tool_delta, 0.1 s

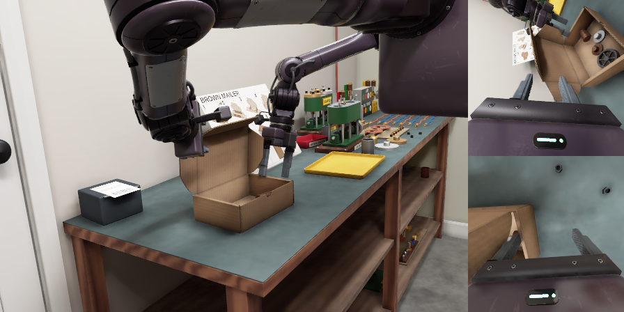R 93 335 1142, -20 96 -21, 62 29 73, 100. L -82 178 919, 20 35 92, 5 93 -36, 50. Base. Camera 397, -1 24 97, 100 6 0

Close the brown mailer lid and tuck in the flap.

R497506511494499501499 L482493498486501491500 B500500500
